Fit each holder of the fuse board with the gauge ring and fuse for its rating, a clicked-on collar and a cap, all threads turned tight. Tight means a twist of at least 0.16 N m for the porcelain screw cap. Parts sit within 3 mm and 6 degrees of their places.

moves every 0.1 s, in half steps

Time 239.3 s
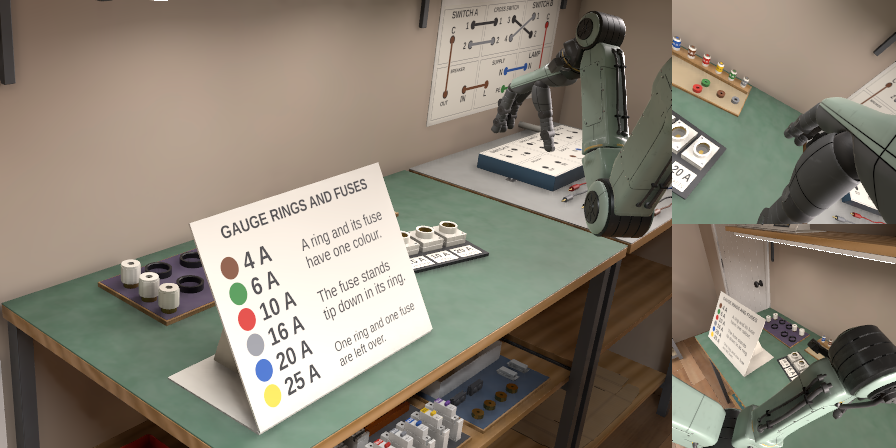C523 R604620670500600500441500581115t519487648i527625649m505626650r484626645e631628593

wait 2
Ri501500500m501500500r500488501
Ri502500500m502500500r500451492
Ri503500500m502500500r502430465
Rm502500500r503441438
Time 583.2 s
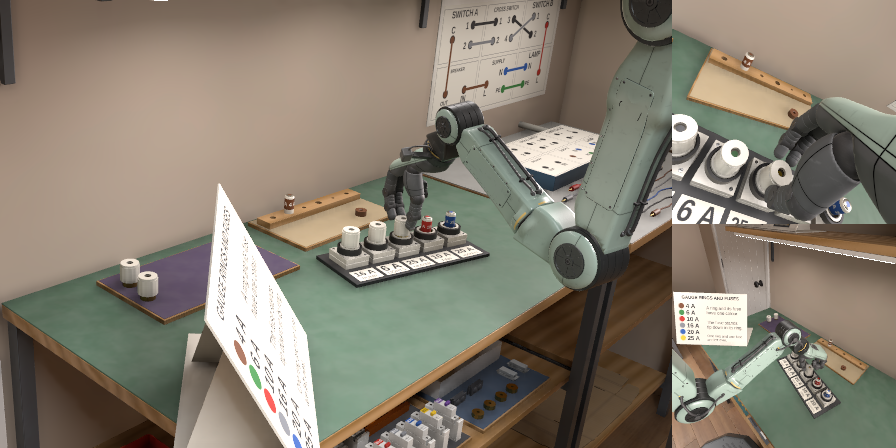C523 R545660647500600500453500588036t519529648i530583650m508584650r487550574e610635558

R500500500501434502500r500498505
R500500500498432501500r500499503
R500500500498430501500
R501500502500430500500
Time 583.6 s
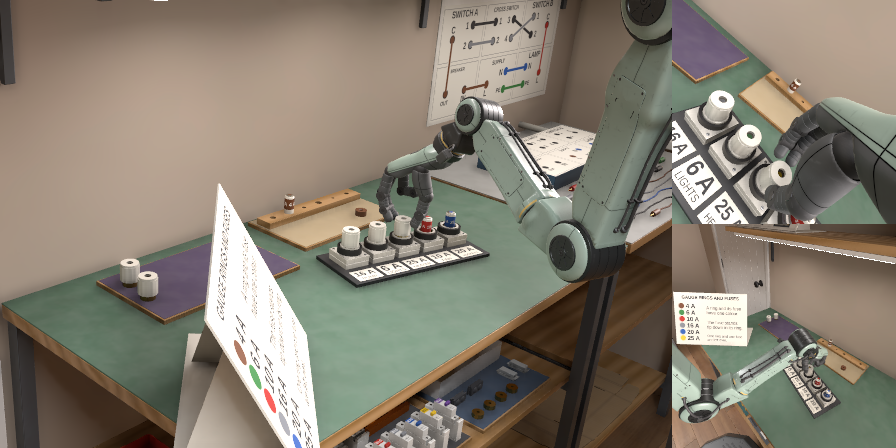C523 R545660646500600500419500559036t519529648i530583650m508584650r487548579e609635563

R501500502500430500500
R500500500498430501500
R500500500497430500500
R500500500499430498500
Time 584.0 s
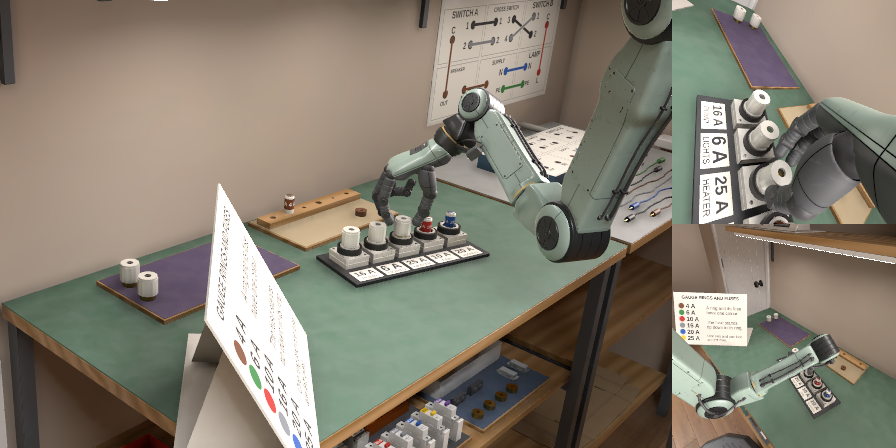C523 R545660646500600501400500501036t519529648i530583650m508584650r487548580e606632576

R500500500499430498500
R500498500497448500500
hold
R500500500500496500500
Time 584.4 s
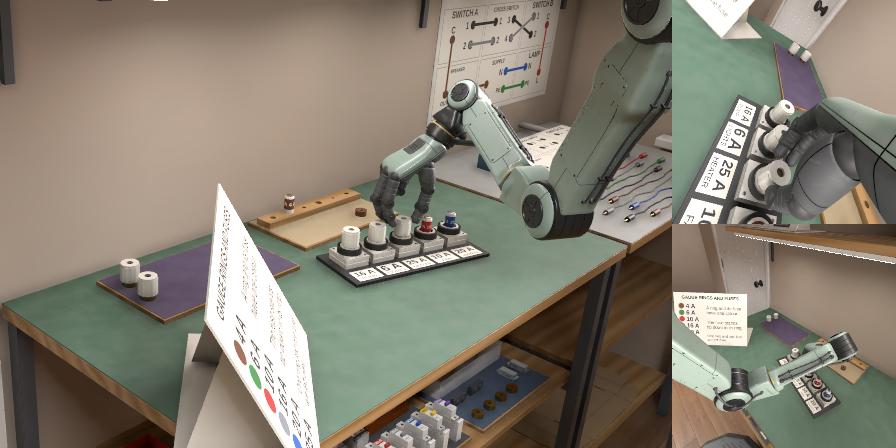C523 R545660647499600500406499465036t519529648i530583650m508584650r487548580e602628585

hold
Ri500501500m500499499
R500500500t500503500i500498500m500495499
Rt500504500i500496500m500495500
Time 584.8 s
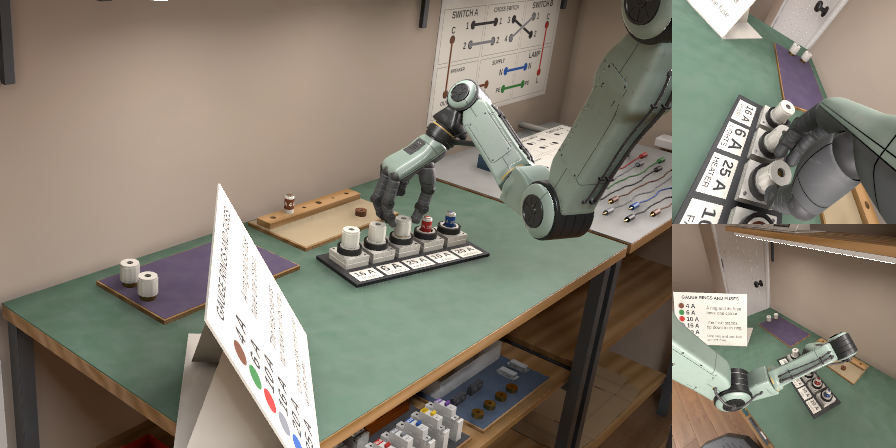C523 R545660647499600500406499465035t519529648i530584650m508583650r487548580e602628585

R500500500499502498500t500504500
Rt500499500i500496500m500496500
R500500500500502500500i500496500m500495500
R500500500500504500500m500499500
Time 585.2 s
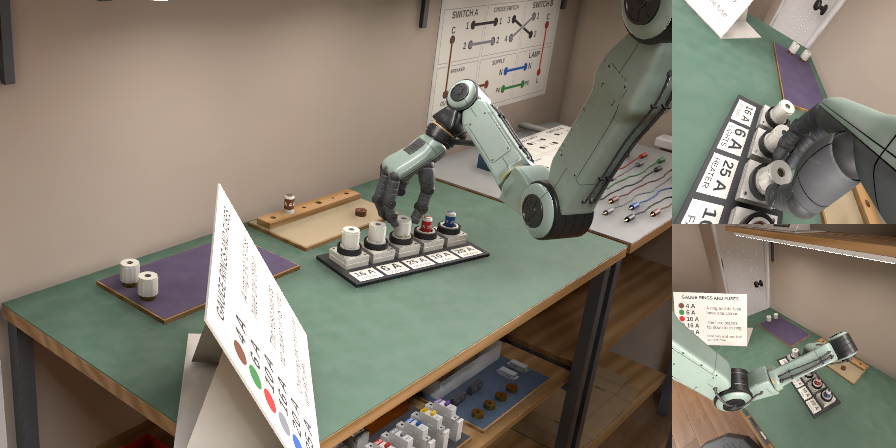C523 R545660647500600500406500466029t519530649i530578650m508577650r487548580e602628585

R500500500500510500500t500501500i500501500
R502500499500520500500t501509498i500498499m500496498r500500498
R502500499500538500500t501516496i499495498m500493497r500500496
R500500500500556500500t501510498i499496499m500495498
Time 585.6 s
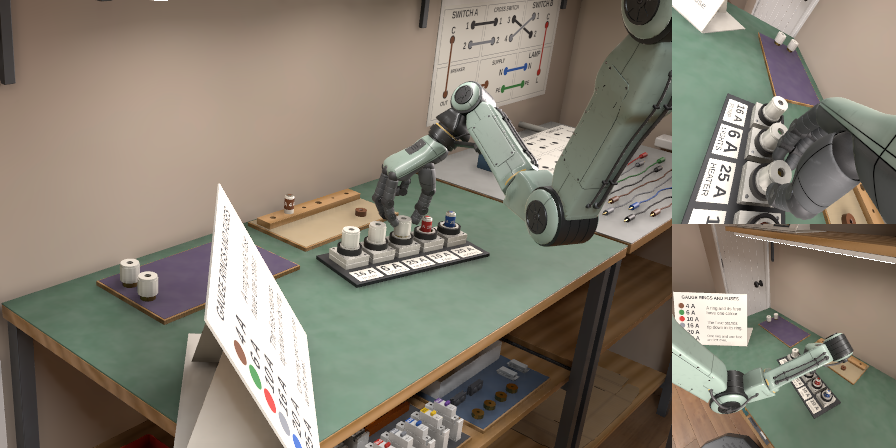C523 R545660647500600499402500483026t519532648i531578649m508577650r487548578e604629581

R500500500501566502500t502510498i499495499m499494498r500500496
R500500500503568500500t502512498i499494499m499493498r500500497
R500500500502568499500t502514497i499493498m499492497r500500497
R500500500500568500500t502516496i499492498m500491497r500501497
